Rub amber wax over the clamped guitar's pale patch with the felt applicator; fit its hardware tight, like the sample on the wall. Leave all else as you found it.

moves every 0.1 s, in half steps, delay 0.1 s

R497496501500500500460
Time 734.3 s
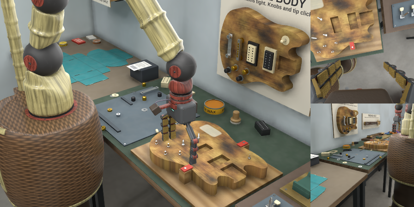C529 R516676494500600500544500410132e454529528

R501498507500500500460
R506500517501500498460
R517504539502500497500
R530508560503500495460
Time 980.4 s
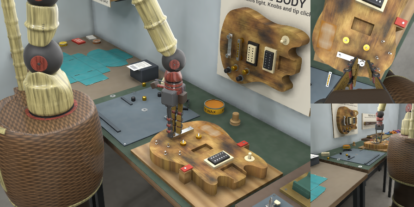C529 R514697557500600500455500411027e460538556

R498498499500392500500
R497496501500392500500
R497496501500394500500
R498496499500394500500
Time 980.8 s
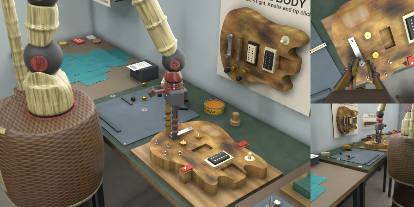C529 R514697557500600500524500403027e460538557

R500498500500396500472
R499498502500414500500
R497496501500438500500
R498496499500466500500
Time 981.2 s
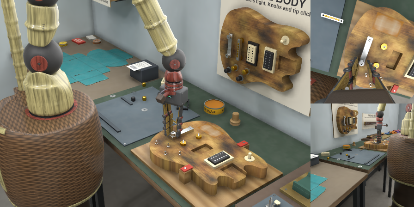C529 R514697557500600499586500449027e460538557

hold
hold
hold
hold
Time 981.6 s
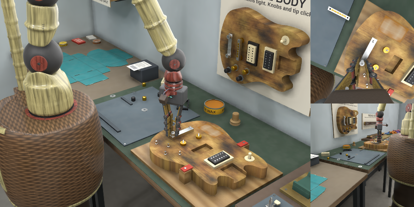C529 R514697557500600499590500457016e460538557

hold
hold
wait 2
R500496500501524498500
R500496500501550498500
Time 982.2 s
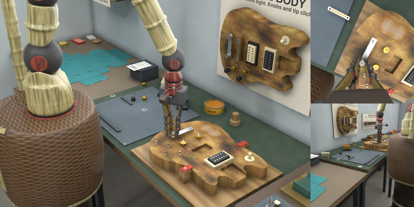C529 R514697557500600499590500457015e460538557

R500496500500578500500
R501496498500600500500
R501496498500612500500
R501496498499614497500
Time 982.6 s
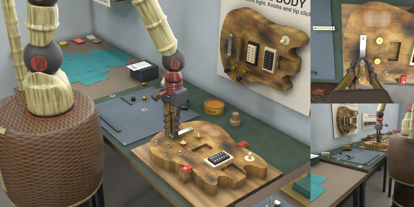C529 R513697557499600500564500423015e461538557

R501496498499612497500
R501496498498612499500
R501496498500614500500
R501496498498614499500
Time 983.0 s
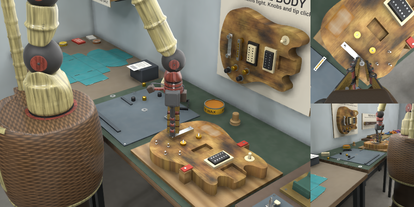C529 R513697557499600500477500403015e460538556

R499496497498612499500
R499496497499612497500
R499496497499614497500
R499496497498614499500
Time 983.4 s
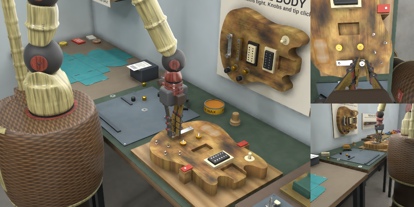C529 R513697557500600500413500451015e460538556

R499496497500616500500
R500496496500612500500
R499496497500590500500
R498496499498566499500
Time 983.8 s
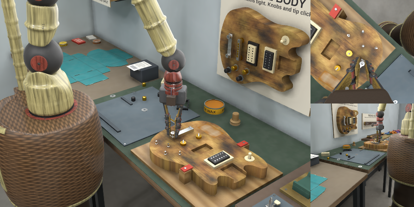C529 R513697557500600501405499531016e460538556

R499496497498540499500
R497496496498520499500
hold
R497496496500502500500
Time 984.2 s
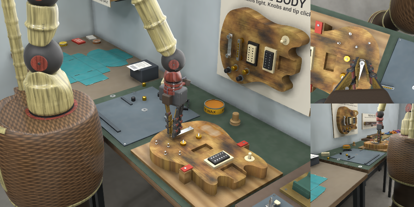C529 R513697558500600500420500560015e460538556

hold
hold
R499496497500518500500
R499496497500536500500
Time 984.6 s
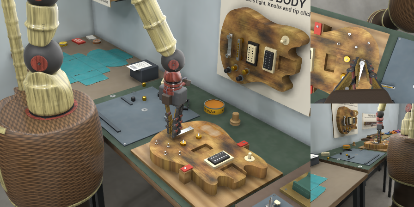C529 R513697558500600501421500561015e460538556

R499496497498542499500
R498498499500486500500
hold
hold
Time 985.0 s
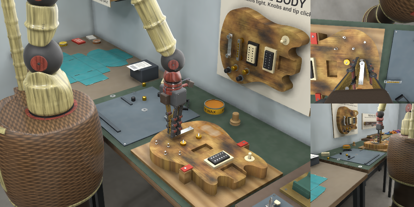C529 R513697558500600500435500576015e460538556

hold
hold
R499498497500518500500
R499498497500536500500
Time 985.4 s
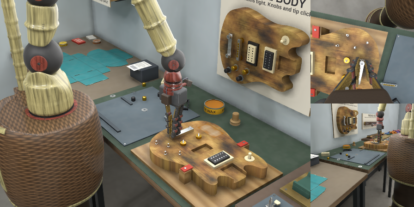C529 R513697558500600501426499568015e460538556

R499498497498544499500
R499498497498542499500
R499496497500528500500
hold
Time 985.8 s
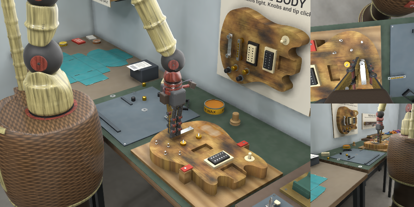C529 R513698558500600501449499586016e460538556

hold
R498496499
hold
R498496499500498500500
hold
R498498499500500500500
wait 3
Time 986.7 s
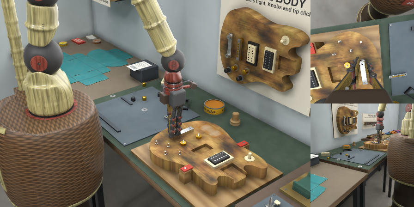C529 R513698557500600501451499587015e460538556

R498498499500500500512
hold
R498496499
R499496497
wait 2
R497498501498500499500
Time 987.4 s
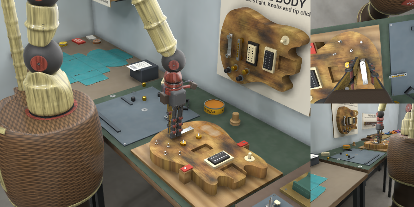C529 R513697557500600501451499587026e460538556

hold
hold
hold
R498492499
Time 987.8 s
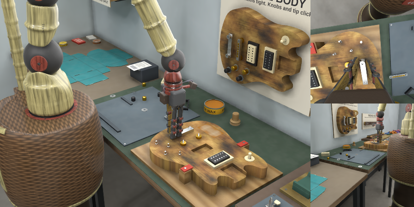C529 R513698557500600500451500587027e460538556

R498488499
R497482501
R497476505500498500505
R500474521500494500500
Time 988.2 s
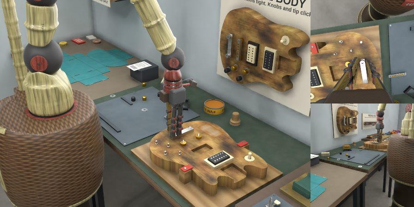C529 R513695557500600501451500587027e459537556

R500476541500490500500
R499486571500484500500
R498496598500480500500
R499508616500474500500
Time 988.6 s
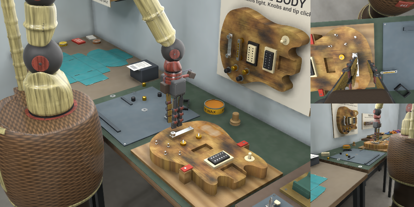C529 R514692569500600500443500582032e456535561

R498514627502472501500
R497518629502472501500
R499518628503470499500
R499518628503470499500
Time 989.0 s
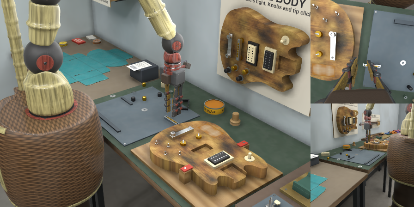C529 R514695596500600499427500569032e459538574

R499518628503472499500
R499518628503472499500
R499518628503470499500
R499518628503470499500
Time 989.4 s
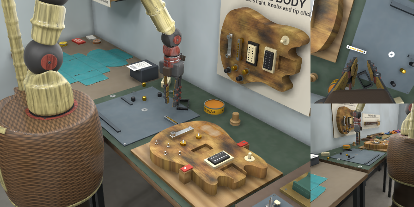C529 R515699621500600499416501554032e462545590

R500518626503470499500
R502518627504472500500
R500520626503472502500
R501520625502472501500
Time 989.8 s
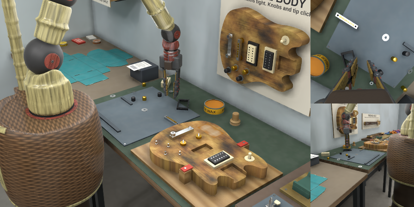C529 R515704653500600499405500531032e463554606

R501520617503472499500
R502518599503476499500
R500516573503482499500
R500512541503490499500
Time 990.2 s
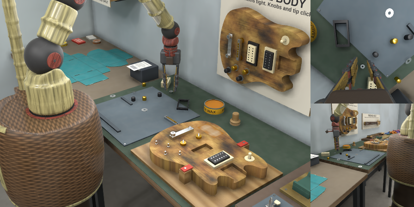C529 R516709677500600498401500513032e464565620

R500506516503496499500
R503500504
hold
hold
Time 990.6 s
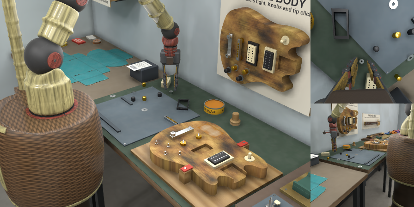C529 R516711681500600499400500510032e464569624

hold
hold
hold
R500496496
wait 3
